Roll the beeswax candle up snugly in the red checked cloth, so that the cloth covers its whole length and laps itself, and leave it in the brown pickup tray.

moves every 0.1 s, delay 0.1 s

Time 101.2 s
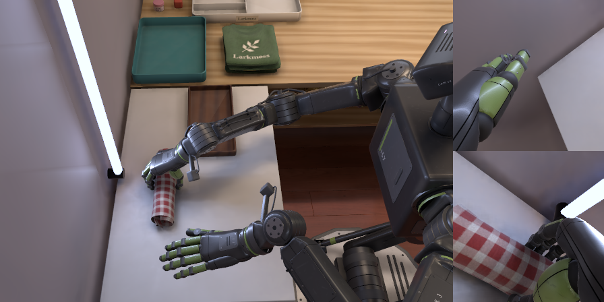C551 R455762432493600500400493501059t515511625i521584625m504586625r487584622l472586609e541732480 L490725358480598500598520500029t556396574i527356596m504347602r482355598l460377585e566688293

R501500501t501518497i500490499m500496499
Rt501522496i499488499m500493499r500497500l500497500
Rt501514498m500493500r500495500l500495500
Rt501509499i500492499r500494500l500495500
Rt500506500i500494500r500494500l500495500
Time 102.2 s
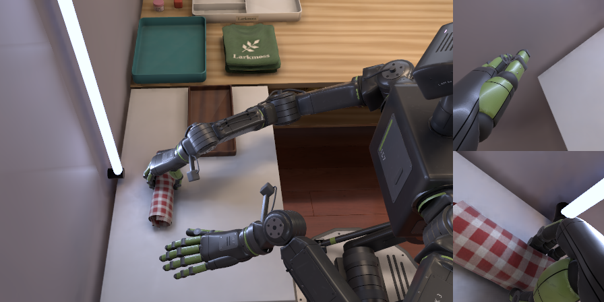C551 R455762432493600500400493501043t516519624i521577625m504577625r488577622l472576609e541732480 L490725358479598500598521500029t556396574i527356596m504347602r482355598l460377585e566688293

Rm500495499
R501498500
R501490500
R501481501
R501467501t500523495i500487498l500498500
R502459505e493481505
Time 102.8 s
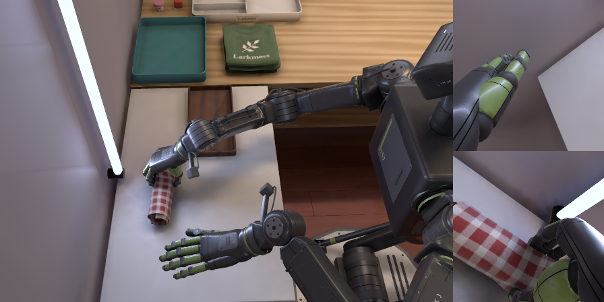C551 R455755432493600500400493501043t517519624i521577625m504577625r488576622l472575609e540729480 L490725358480598500598520500029t556396574i527356596m504347602r482355598l460377585e566688293

R508464521500499500500
R514476539500499499500m500495499
R517489549500499498500
R519495552
R520498553500499499500
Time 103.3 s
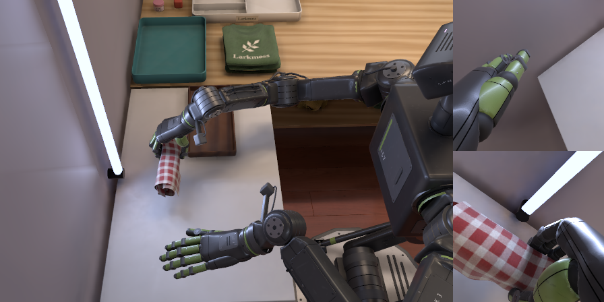C551 R462745452495600500400495500043t517519625i521577625m504577625r488576622l472575609e545727497 L490725358480598500598520500029t556396574i527356596m504347602r482355598l460377585e566688293

R519498553500498498500
R519499552e524498539
R519498552500499499500
R520498552500499498500
R519498552500499498500
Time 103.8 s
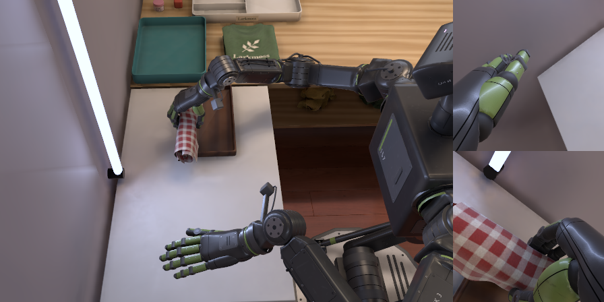C551 R472745481498600500400498497043t517519625i521577625m504577625r488576622l472575609e559727518 L490725358480598500598520500029t556396574i527356596m504347602r482355598l460377585e566688293

R518499549500499499500
R516501543500499499500
R511506529500499499500
R506510515
R503507504
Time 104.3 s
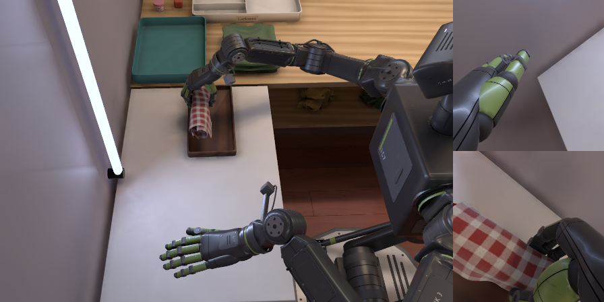C551 R479748500500600500400500496043t517519625i521577625m504577625r488576622l472575609e571726528 L490725359479598500598521500029t556396574i527356596m504347602r482355598l460377585e566688293

R501501500
hold
hold
R501498500
hold
R501498499
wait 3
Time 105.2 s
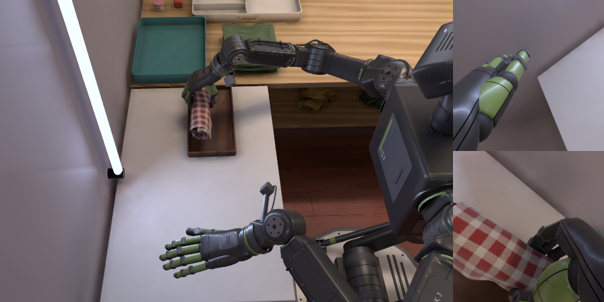C551 R479749500500600500400500496043t517519625i521577625m504577625r488576622l472575609e571726528 L490725359480598500598520500029t556396574i527356596m504347602r482355598l460377585e566688293

R501507501500499500500
R502515503500498500500
R508517504500498500500
R514513503500498500500
R518510501
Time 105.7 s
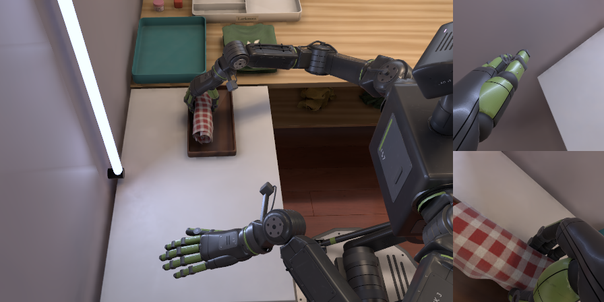C551 R482757502500600500400500493043t517519625i521577625m504577625r488576622l472575609e575728530 L490725359480598500598520500029t556396574i527356596m504347602r482355598l460377585e566688293

R519508500
R515507500
R511507500
R506504500t500515497i500492499m500498500r500500499l500502500
Rt499501499i500501500m500504500r500506500l500507500
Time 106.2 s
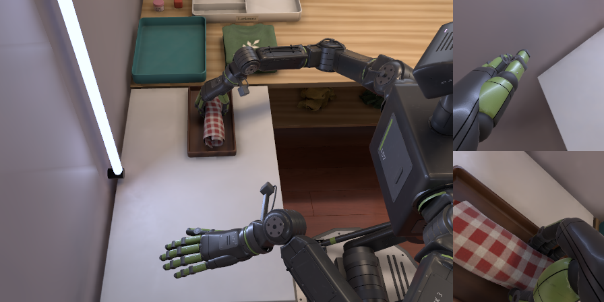C551 R489761502500600500400500493043t517519625i521577625m504577625r488576622l472575609e582728533 L490725359480598500598520500029t556396574i527356596m504347602r482355598l460377585e566688293

Rt498491500i500507500m500508500r500509500l501509500
Rt499488500i500508500m500508500r500509500l500511500
Rt499489500i500507500
Rt500495500i500503500r500502500
Rt500499500
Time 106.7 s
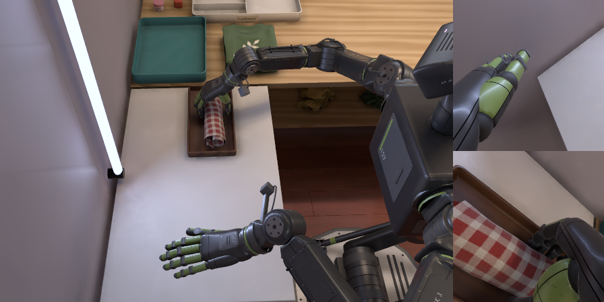C551 R489761502500600499400500493063t515508624i521586625m504586625r488586622l472588610e582728533 L490725359480598500598520500029t556396574i527356596m504347602r482355598l460377585e566688293

Ri500499500
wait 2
R501490500
R501481500t500494500i500506500m500506500r500506500l500505498
R501474500
R502470499i500506500
R504462500
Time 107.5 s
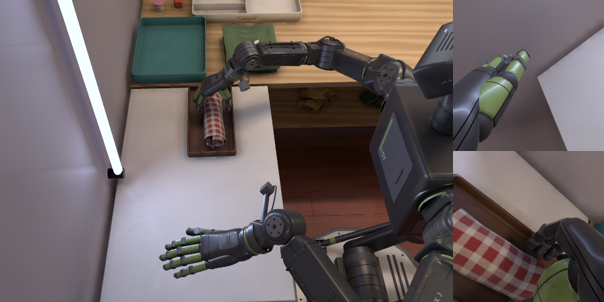C551 R489753502500600500400500493072t515503625i521590626m504591625r487591622l472592608e580725534 L490725359480598500598520500029t556396574i527356596m504347602r482355598l460377585e566688293

R509456500t500494500i500506500m500506500r500506500l500504498
R518455500t500485498i500513499m500515500r500515500l500511495
R527458500l500510495
R532462501t500491499m500509500e516479513
R532466501i500502499l500502499e516477512
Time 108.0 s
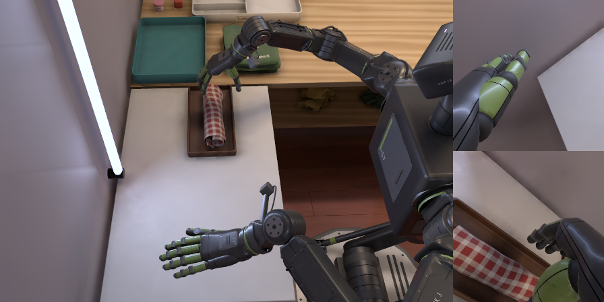C551 R498731503500600500400500493096t515489623i521604625m504605625r487606622l472603603e583715538 L490725359480598500598520500029t556396574i527356596m504347602r482355598l460377585e566688293

R525474500
R517483500500500500500
R509491500i500501500
hold
hold
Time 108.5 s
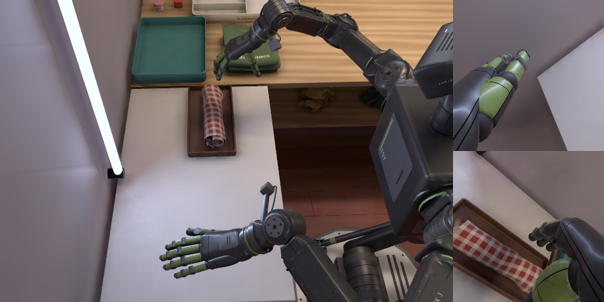C551 R507721503500600500400500493096t515488623i521606624m504606625r487607622l472604602e588710541 L490725358480598500598520500029t556396574i527356596m504347602r482355598l460377585e566688293

hold
hold
R501499499
hold
hold
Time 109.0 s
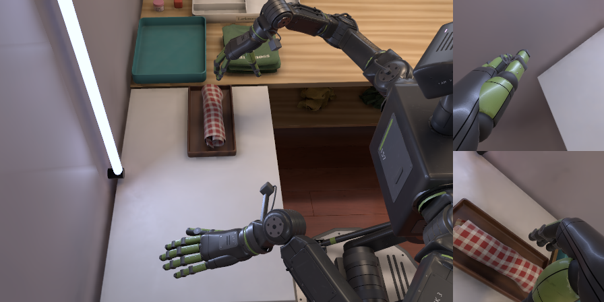C551 R507721503500600500400500493096t515488623i521606624m504606625r487607622l472604602e588710541 L490725359480598500598520500029t556396574i527356596m504347602r482355598l460377585e566688293

hold
hold
hold
hold
hold
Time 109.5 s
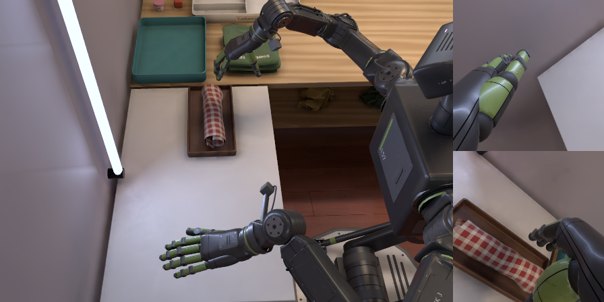C551 R507721503500600500400500493096t515488623i521606624m504606625r487607622l472604602e588710541 L490725359480598500598520500029t556396574i527356596m504347602r482355598l460377585e566688293

done
